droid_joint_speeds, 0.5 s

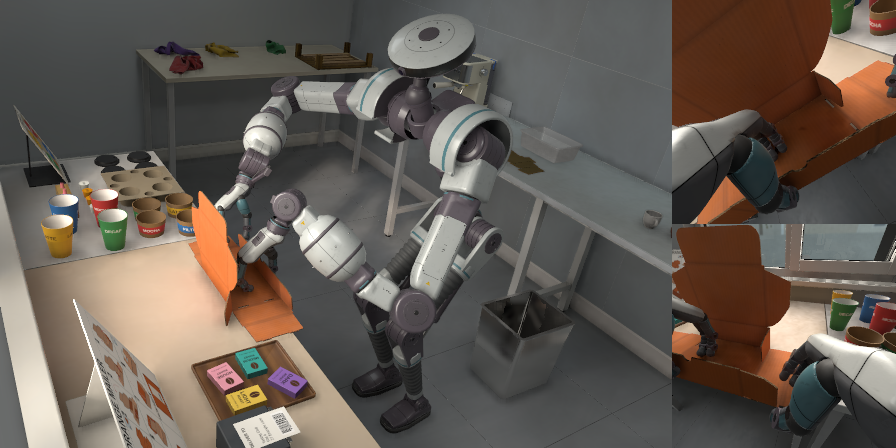R joints 76 74 -71 125 42 -37 77, 611 -217 788, 0 49 -87, 100 -1 -1, 48, tips 21 24 153, 30 92 154, 6 92 155. L joints 60 18 -40 117 18 -107 46, 636 15 781, -21 -1 -98, -98 0 21, 58, tips 21 -20 153, 30 -102 154, 5 -95 154. Torso joints 387. Base. Camera 1297 1310 1784, -50 -72 -48, -85 52 11

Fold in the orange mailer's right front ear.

[0.09, -0.33, 0.01, -0.26, 0.10, 0.00, -0.01, 0.59, 0.000, 0.000, 0.000, 0.000, 0.000, 0.000, 0.000, 0.000, 0.000, 0.00, 0.00, 0.00, 0.00, 0.00, 0.00, 0.00, 0.53, -0.001, 0.004, 0.000, 0.000, 0.000, 0.000, 0.000, 0.000, 0.000, -0.001, 0.000, 0.000, -0.002]
